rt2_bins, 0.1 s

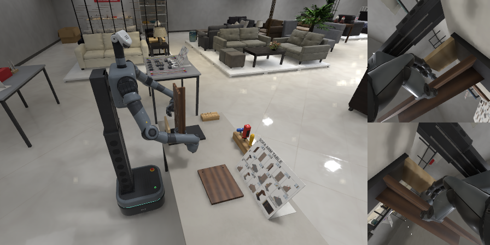R 421 -127 878, 34 94 1, -94 35 -2, 46, tips 17 15 124, 26 78 125, 6 78 125, -15 78 121. L 423 171 878, 27 -96 1, 96 27 1, 46, tips 17 -15 124, 26 -78 125, 6 -78 125, -15 -78 121. Base. Camera 127 -1332 1799, 21 80 -56, 96 -26 -1

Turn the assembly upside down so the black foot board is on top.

0 128 129 127 128 128 128 134 128 128 128 128 128 128 128 128 128 128 128 128 128 127 127 128 128 127 133 128 128 128 128 128 128 128 128 128 128 128 128 128 128 128
